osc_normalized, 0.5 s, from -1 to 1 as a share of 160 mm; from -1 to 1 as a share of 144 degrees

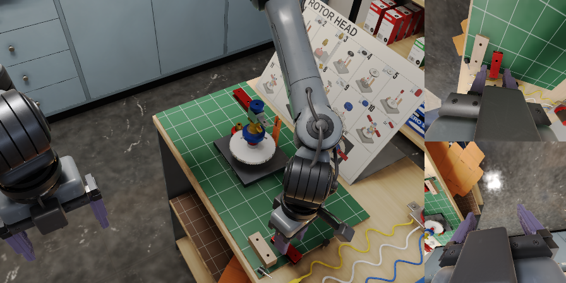R 313 -168 1127, 0 0 -100, 0 -100 0, 94. L 394 199 900, 0 0 -100, -19 98 0, 37. Base. Camera 644 -109 1619, -58 31 -75, 48 88 0

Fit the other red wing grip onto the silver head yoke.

[0.000, 0.000, 0.000, 0.000, 0.000, 0.000, -1.00, -0.001, 0.002, -0.201, 0.000, 0.000, 0.000, 0.20, 0.000, 0.000, 0.000]
